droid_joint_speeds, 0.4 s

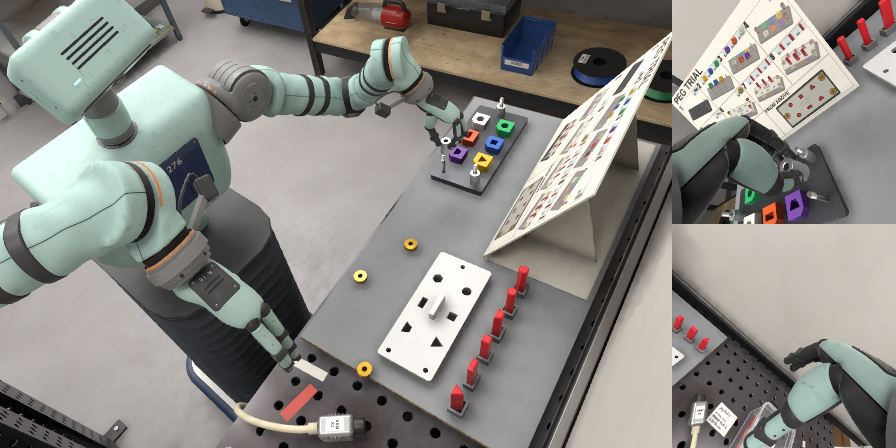R joints 134 62 -89 97 -114 95 -145, 525 -110 367, 0 0 -100, 100 0 0, 81, tips 13 -10 103, 18 89 104, 3 89 105. L joints 12 52 30 130 97 -137 83, 400 443 137, 1 0 -100, -94 -35 -1, 12, tips 13 -27 104, 18 -51 105, 3 -52 105. Torso joints 220. Base. Camera 823 -190 866, -51 38 -78, 75 64 -18

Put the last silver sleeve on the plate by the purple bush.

[0.00, 0.00, 0.00, 0.00, 0.00, 0.00, 0.00, 0.00, 0.000, 0.000, 0.000, 0.000, 0.000, 0.000, 0.000, 0.000, 0.000, -0.17, -0.18, 0.18, 0.05, -0.11, 0.06, -0.25, 1.00, 0.000, 0.000, 0.000, 0.000, 0.000, 0.000, 0.000, 0.000, 0.000, 0.000, 0.000, 0.000, 0.000]
